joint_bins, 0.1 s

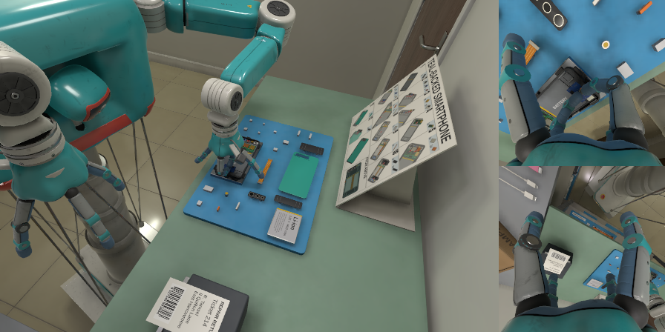R joints 88 54 -62 121 103 -97 -3, 356 -150 223, 0 0 -100, 0 100 0, 126, tips 0 -73 123, 72 0 123, 0 72 123, -72 0 123. L joints 70 58 -81 127 -108 79 11, 358 203 39, 7 2 -100, 28 -96 0, 3, tips 0 9 111, 90 0 113, 0 -8 111, -89 0 115. Torso joints 466. Camera 692 -221 592, -38 60 -70, 81 59 6

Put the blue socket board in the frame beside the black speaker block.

128 128 128 128 128 128 128 255 128 128 128 128 128 128 128 128 128 128 128 128 128 128 128 128 128 128 128 2 128 128 128 128 128 128 128 128 128 128 128 128 128
